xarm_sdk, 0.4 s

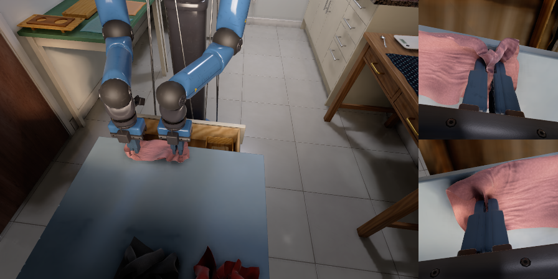R 461 -80 136, 1 0 -100, 0 100 0, 3. L 447 60 134, 1 0 -100, -1 100 0, 10. Base. Camera 892 199 727, -65 -5 -76, -11 99 3
right.set_servo_cartesian([460.9, -80.4, 135.8, 179.9, 0.3, -179.8])
right.set_gripper_position(27)
left.set_servo_cartesian([446.5, 59.5, 133.6, 179.9, 0.4, -179.6])
left.set_gripper_position(91)
base.move(0.0, 0.0, 0.0)

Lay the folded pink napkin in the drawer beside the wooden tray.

right.set_servo_cartesian([458.5, -81.7, 149.9, 179.9, 0.0, -179.8])
right.set_gripper_position(31)
left.set_servo_cartesian([443.9, 58.5, 145.6, 180.0, -0.1, -179.6])
left.set_gripper_position(68)
